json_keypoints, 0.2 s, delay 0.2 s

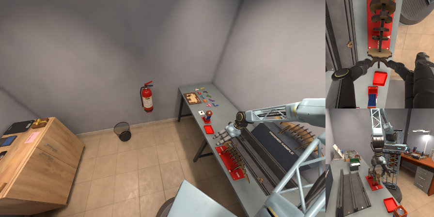R 697 54 145, -3 3 -100, -72 69 4, 42, tips 0 -35 175, 30 106 172, 0 31 177, -30 95 176. Base. Camera 8 248 979, 59 39 -71, 55 -83 0
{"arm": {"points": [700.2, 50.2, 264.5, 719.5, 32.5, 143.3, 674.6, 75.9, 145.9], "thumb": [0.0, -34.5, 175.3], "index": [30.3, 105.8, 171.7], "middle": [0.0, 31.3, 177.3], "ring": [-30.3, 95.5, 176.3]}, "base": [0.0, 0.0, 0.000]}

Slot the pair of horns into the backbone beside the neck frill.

{"arm": {"points": [700.4, 51.5, 264.3, 720.5, 31.3, 143.2, 673.4, 76.8, 145.5], "thumb": [0.0, -37.2, 175.4], "index": [30.3, 105.7, 171.4], "middle": [0.0, 32.3, 177.3], "ring": [-30.3, 95.1, 176.5]}, "base": [0.2, 0.0, 0.000]}
